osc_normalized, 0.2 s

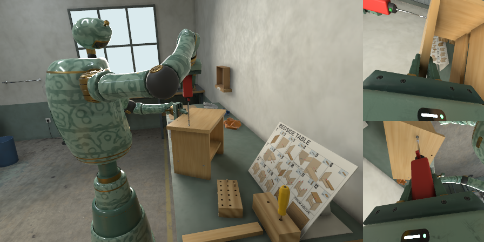R 412 -188 1295, 12 48 -87, -97 25 1, 42. L 472 -3 1091, 18 -98 0, 0 0 -100, 18. Base. Camera 73 -1051 1443, 31 89 -32, 93 -35 -7

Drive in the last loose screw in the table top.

[0.006, 0.006, -0.023, 0.000, 0.000, 0.000, 0.43, 0.000, 0.000, 0.000, 0.000, 0.000, 0.000, 1.00, 0.000, 0.000, 0.000]
